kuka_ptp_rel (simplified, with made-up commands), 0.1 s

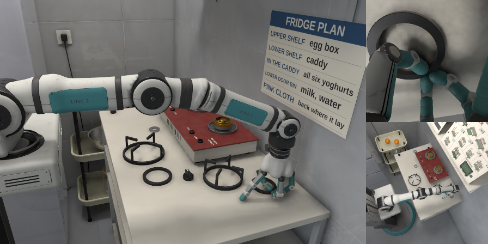R joints 10 80 32 0 67 62, 796 -124 -1, 0 0 -100, 32 -95 0, 6, tips 0 -11 132, 108 -35 133, 6 9 132, -7 9 132, -109 -35 132. Torso joints 697. Base. Camera 240 -777 626, 31 85 -42, 94 -33 2

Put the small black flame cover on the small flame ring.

PTP_REL {A1 -0.02, A2 -0.18, A3 0.05, A4 0.00, A5 0.13, A6 0.02}
GRIP(0.0)
SET_index({index_x -1.2, index_y 0.4, index_z 1.1})
